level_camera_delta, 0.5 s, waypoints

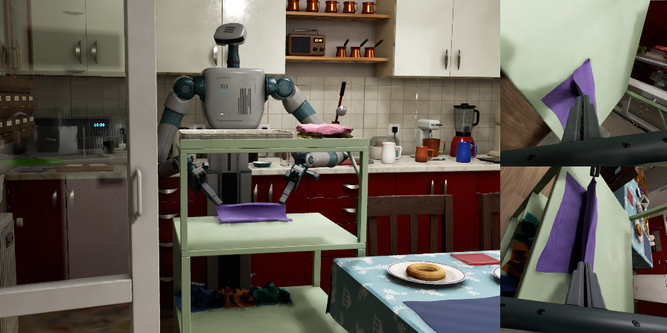R -129 433 2312, 65 61 -46, 15 -69 -71, 2. L 138 433 2369, -42 61 -67, 14 -69 -71, 2. Base. Camera 1301, 0 12 99, 100 -1 0

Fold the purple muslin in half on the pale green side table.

R499502503499500499498 L499502503499500500499 B500500500
